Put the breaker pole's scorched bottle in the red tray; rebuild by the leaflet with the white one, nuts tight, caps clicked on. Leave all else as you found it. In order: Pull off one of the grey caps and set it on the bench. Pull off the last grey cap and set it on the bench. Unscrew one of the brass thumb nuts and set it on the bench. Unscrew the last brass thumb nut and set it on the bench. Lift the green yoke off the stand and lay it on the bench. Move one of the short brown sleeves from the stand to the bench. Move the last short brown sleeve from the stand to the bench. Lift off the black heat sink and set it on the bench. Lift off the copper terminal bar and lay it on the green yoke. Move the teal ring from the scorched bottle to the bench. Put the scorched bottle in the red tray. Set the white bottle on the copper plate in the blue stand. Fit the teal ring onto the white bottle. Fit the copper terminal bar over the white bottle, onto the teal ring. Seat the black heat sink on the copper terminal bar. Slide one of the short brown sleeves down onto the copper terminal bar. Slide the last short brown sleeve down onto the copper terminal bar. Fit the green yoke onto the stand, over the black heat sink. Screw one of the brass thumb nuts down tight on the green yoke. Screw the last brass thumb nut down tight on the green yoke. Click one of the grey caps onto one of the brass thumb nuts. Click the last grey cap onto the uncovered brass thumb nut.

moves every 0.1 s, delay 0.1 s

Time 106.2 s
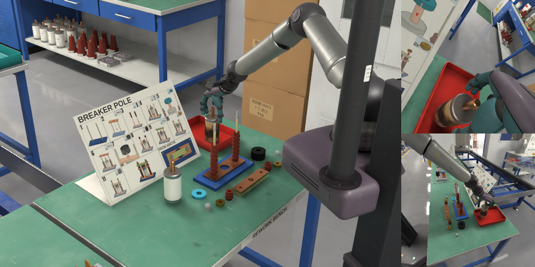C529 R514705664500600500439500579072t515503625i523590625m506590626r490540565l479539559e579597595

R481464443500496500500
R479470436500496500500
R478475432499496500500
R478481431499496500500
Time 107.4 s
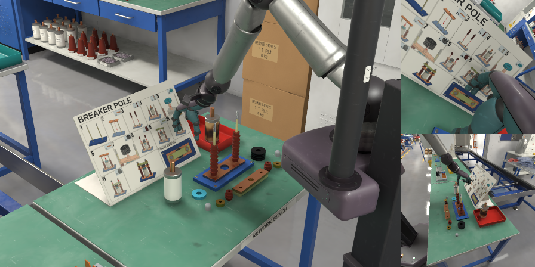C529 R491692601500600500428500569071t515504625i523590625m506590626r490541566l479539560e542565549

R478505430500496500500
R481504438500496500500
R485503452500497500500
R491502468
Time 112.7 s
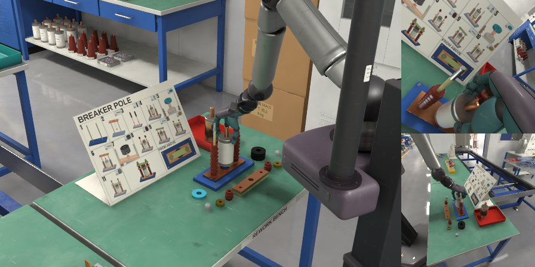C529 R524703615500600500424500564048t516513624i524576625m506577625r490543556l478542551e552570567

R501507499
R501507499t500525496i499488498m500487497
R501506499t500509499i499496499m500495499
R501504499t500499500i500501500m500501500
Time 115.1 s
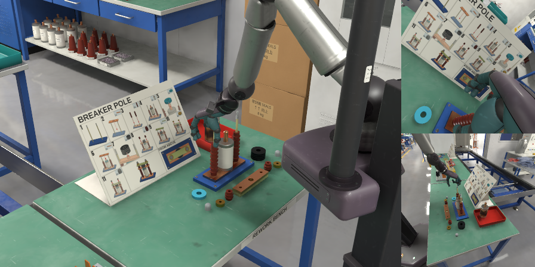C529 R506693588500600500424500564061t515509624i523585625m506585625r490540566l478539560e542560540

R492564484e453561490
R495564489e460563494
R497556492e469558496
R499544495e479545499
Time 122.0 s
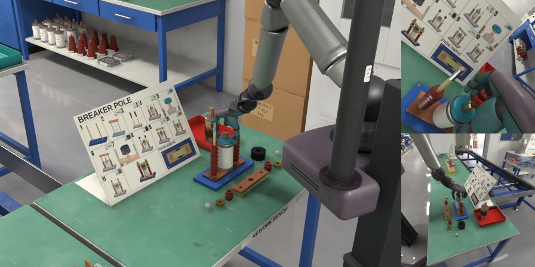C529 R524702615500600500424500565062t515508625i524585626m506585626r490541560l478540554e555569569

R502487499t500501500r500500502l500500503
R506475496t500504500i500496500m500495500r500500503l501499503
R513460490
R524461481t500504500i500496500m500495500
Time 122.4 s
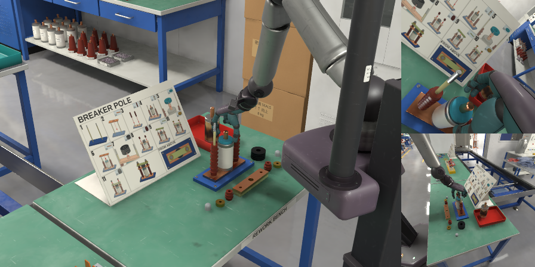C529 R524699615500600500423500564060t515509625i524584626m506584626r490540565l478540559e557566567

R536476471t500503500
R542502465i500498499m500498499
R541528466t500508499i500495499m500496499r500500498l500500498e483515505
R535546471t500501500i500499500m501500500r500499500l500500501e471535518
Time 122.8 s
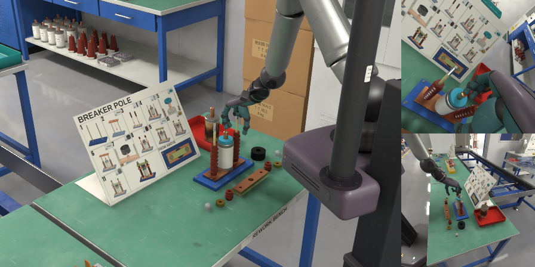C529 R533691607500600501424499564051t515513625i524580625m506579626r490540566l479539559e564557562

R528558478500499500500i500501501r500500501l500500501e466552528
R522563484t500497500m500502500r500500501
R516566489i500501500
R510559492
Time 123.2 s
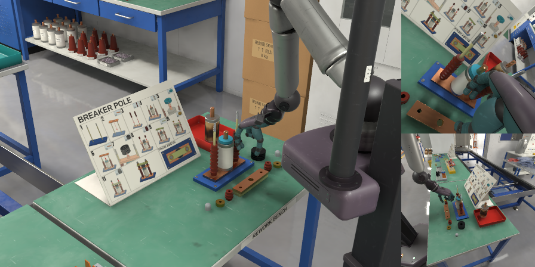C529 R543707599500600500423500564049t515515625i524579626m507579625r490540566l479539560e554570569

R505547496
R503530497
R502516499
hold
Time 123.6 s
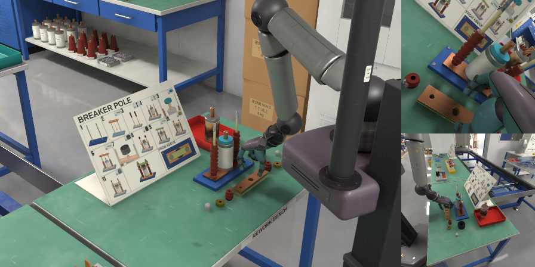C529 R545724597500600500423500564050t515514624i524579625m506579625r490540566l479539560e548588576

R501501500
hold
hold
R501504499
R501510499
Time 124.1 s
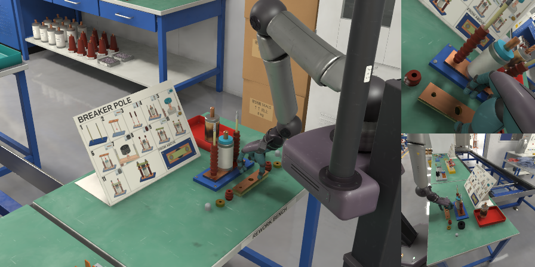C529 R545726597500600500423500564050t515514624i524579625m506579625r490540566l479539560e548590577

R501514499
R500515499t500505500i500495500m500495500
R501513499
R501509499t500505500i500495500m500495500
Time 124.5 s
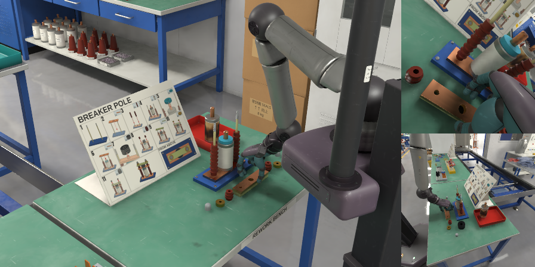C529 R545730597500600500423500564045t515516624i524577626m506577625r490540566l479539560e547593578

R501505500t500504500i500495500m500495500
Rt500504500i500494500m500495500
Rt500504500i500495500m500495500
Rt500504500i500494500m500495500
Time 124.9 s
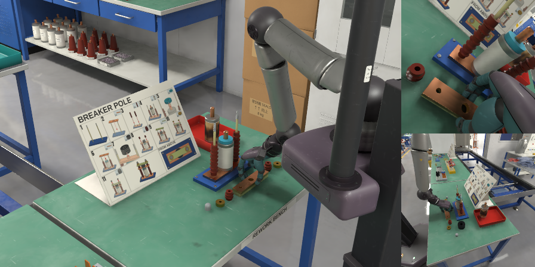C529 R545732597500600500423500564034t515521625i524570626m506570625r490540566l479539560e547596579

Rt500505499i499497499m500498499
Rt501516496i499492498m500494497r500500497l500500498
Rt502526492i498488496m500489495l501500497
Rt503528491i498486496m499487495r500500497
Rt503528491i498484495m499486495r500500497l501501497
Rr500500497
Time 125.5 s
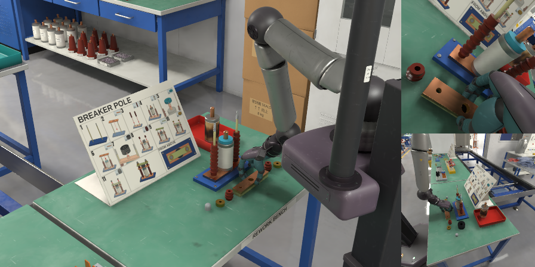C529 R545732597500600500423500564031t515524624i523569625m506569625r490540563l479539557e547596579

R501494500i499485496r500500497l500500498
R501486500m500487496r500500497l500500498e499487494
R499471501
R495453504500500500500r500501497l500501498
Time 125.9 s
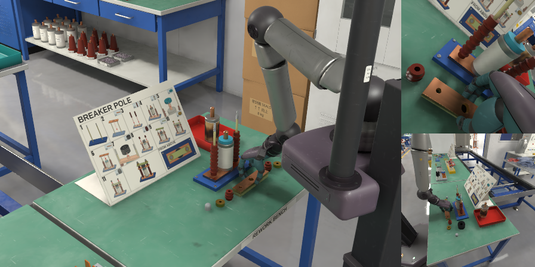C529 R545731597500600500423500564030t515524624i524569625m506569625r490540560l479540554e547595579

R492437507
R489428510
R488425511m499486495r499501499l500501498
R487425511
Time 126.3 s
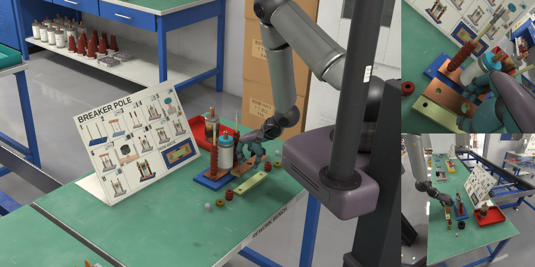C529 R543714599500600500423500564030t515524624i525569625m507569625r490541557l479541552e551577572

R486427513
R483428515r500502499e545446466
R477436521500501500500e543459474
R468447528e538475489
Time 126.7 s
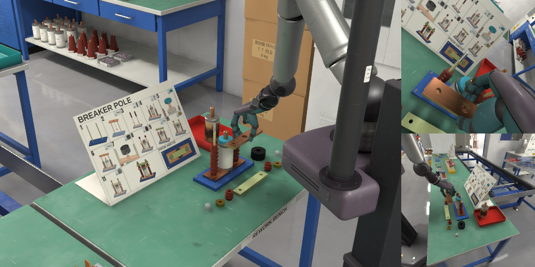C529 R538691603500600500423500564030t515524624i525569625m507569625r490542556l478542551e564556561

R465464531e529491504
R469480529e517502513
R478492520e507507513
Re502506509
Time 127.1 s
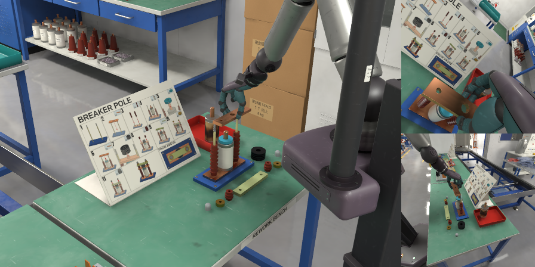C529 R527678612500600500423500564030t515524624i525569625m507569625r490543556l478542551e574550559

R496499503
hold
hold
R501498499
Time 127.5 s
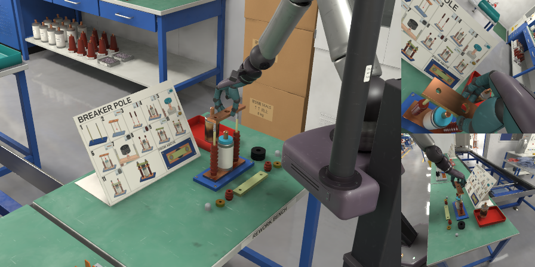C529 R524678615500600500424500565030t515524624i525569625m507569625r490543556l478542551e575551561

hold
R501500499501500500500
R500503499502500500500
R500506499
R500508499
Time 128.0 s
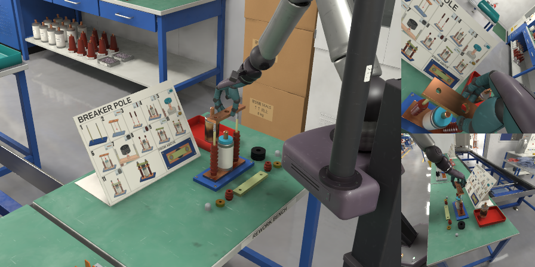C529 R524678615500600501424499565030t515523624i524569625m507569625r490543556l478542551e573552561

R501511499
R502514499
R502516499
R501516499
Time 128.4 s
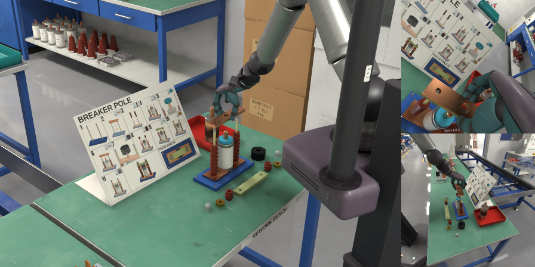C529 R524683615500600502424499564030t515524624i525569625m507569625r490543556l478542551e566555561

R501514500
R502511500
R502506499
R502502499
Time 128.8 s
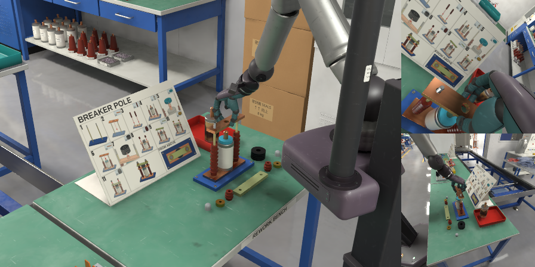C529 R524687615500600502424499565030t515523624i525569625m507569625r490543556l478542551e563557562

hold
hold
hold
R501498499500501500500
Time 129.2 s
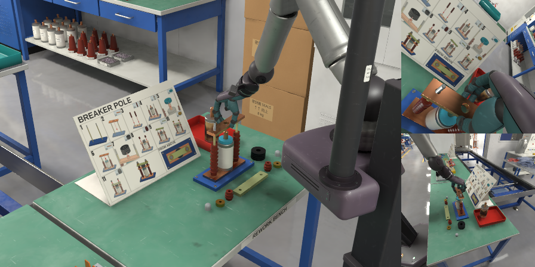C529 R524688615500600502424499564030t515523624i525569625m507569625r490543556l478542551e562558562

hold
R501498498500502500500
hold
R501499498
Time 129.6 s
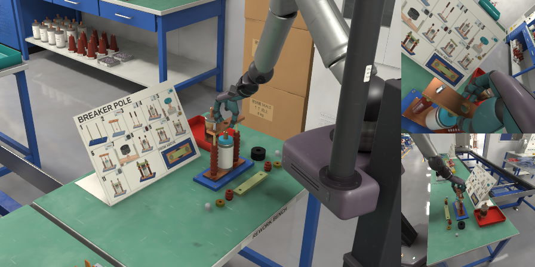C529 R524688615500600502424499565030t515524624i525569625m507569625r490543556l478542551e561558562

R501499499
hold
R501497500500499500500
hold
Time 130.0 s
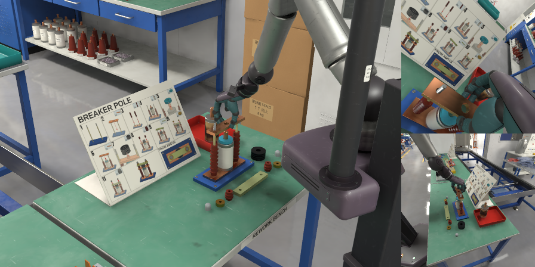C529 R524689615500600502425499566030t515524624i525569625m507569625r490543556l478542551e561558562

hold
hold
hold
R502503499
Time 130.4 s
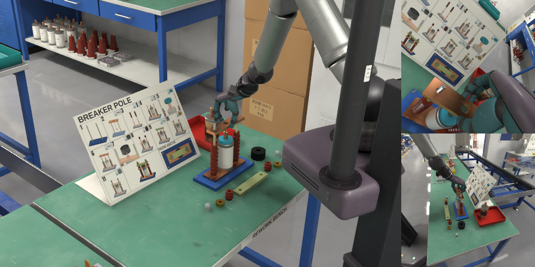C529 R524688615500600502424499565030t515524624i525569625m507569625r490543556l478542551e561558562

R502509499
R502519499
R501526500
R501526500t504528491m499486494
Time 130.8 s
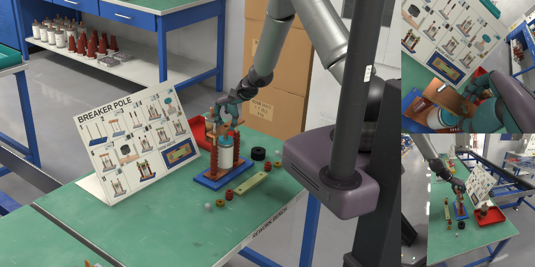C529 R524692615500600502424499565030t515524624i525569625m507569625r490543556l478542551e559560563

R501522500t503521494i498489497m499489496
R501514499t501507499i499496499m500496499
R501508499t499499500i500501500m500501500
Rt500497500i500503500m500503500
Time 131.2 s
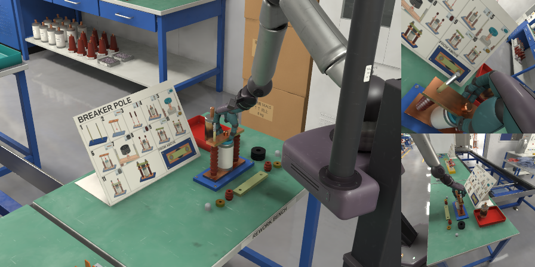C529 R524700615500600501424499565032t516522625i524569625m507569626r490543556l478542551e554567565

Rt500496500i500505500m500505500
Rt500491500i500510500m500510500r500498504l500499504
Rt500493500i500508500m500508500r500499503l500499503
Rt500497500r500498506l501498505
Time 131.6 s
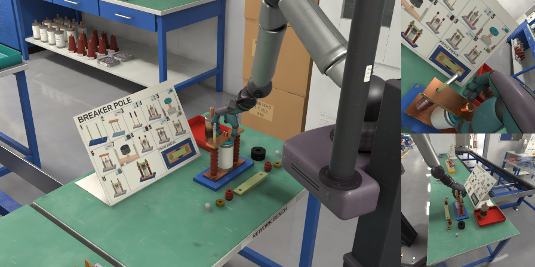C529 R524700615500600502424499565047t515515625i524577626m507577626r490542558l478541553e553567566

Rr500499504l500500503
R502495499r500500504l500500503
R502487500r500500502l500500503
R505473502t500491500i499509500m500509500r500500502l500500502
